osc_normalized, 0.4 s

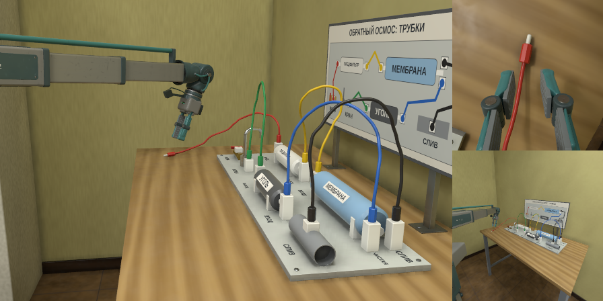R 835 -117 913, -36 15 -92, 37 93 0, 27. Base. Camera -339 -1092 1209, 81 54 -22, 55 -83 1

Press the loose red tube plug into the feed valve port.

[0.000, 0.000, 0.000, 0.000, 0.000, 0.000, 0.44, 0.000, 0.000, 0.000]
